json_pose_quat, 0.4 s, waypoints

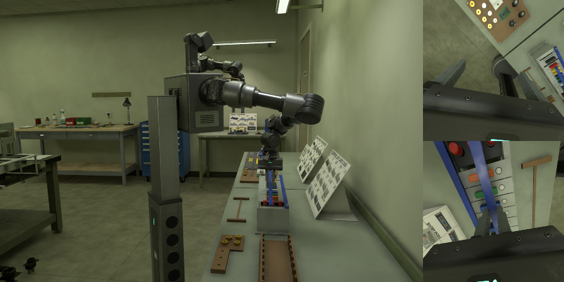R 313 -294 174, 0 0 -100, -81 58 0, 15. L 521 361 478, 0 0 -100, 0 -100 0, 110. Base. Camera -575 -1522 605, 43 89 -15, 90 -43 -2
{"right": {"position": [0.313, -0.294, 0.174], "rotation": [0.001, -0.458, 0.889, 0.000], "gripper": 0.015}, "left": {"position": [0.521, 0.361, 0.478], "rotation": [0.001, -1.000, 0.000, 0.000], "gripper": 0.110}, "base": [0.000, 0.000, 0.000]}

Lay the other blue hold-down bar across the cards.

{"right": {"position": [0.328, -0.199, 0.173], "rotation": [0.000, -0.453, 0.892, 0.001], "gripper": 0.000}, "left": {"position": [0.520, 0.361, 0.478], "rotation": [0.000, -1.000, -0.001, 0.000]}}
